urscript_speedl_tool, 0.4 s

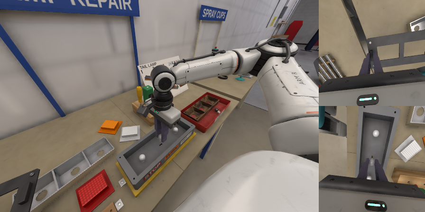R 8 378 282, 0 100 0, -68 0 73, 22. L -607 309 -104, 0 100 0, 85 0 53, 11. Base. Camera 474, 0 61 80, 100 0 0

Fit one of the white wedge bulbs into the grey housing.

speedl(in_tool([0.001, -0.002, 0.044, 0.00, 0.00, 0.00]), a=5) # right
rq_move(226) # right
speedl(in_tool([0.000, 0.000, 0.000, 0.00, 0.00, 0.00]), a=5) # left
rq_move(255) # left
set_base([0.000, 0.000, 0.000])
